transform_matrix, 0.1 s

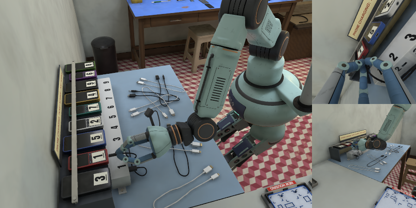R 613 298 115, 98 1 -17, -17 0 -98, 0, tips 0 -4 144, 8 5 145, -7 2 145. Base. Camera 615 728 672, -18 -73 -66, -97 25 0
matrix: 0.010 -0.174 0.985 0.613 -1.000 -0.004 0.009 0.298 0.002 -0.985 -0.174 0.115; gripper: 0.000; thumb: 0.000 -0.004 0.144; index: 0.008 0.005 0.145; middle: -0.007 0.002 0.145
base: 0.000 0.000 0.000

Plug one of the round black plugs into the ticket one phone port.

matrix: 0.009 -0.173 0.985 0.617 -1.000 -0.003 0.008 0.298 0.002 -0.985 -0.173 0.114; gripper: 0.006; thumb: 0.000 0.006 0.139; index: -0.013 -0.005 0.131; middle: 0.013 -0.005 0.132
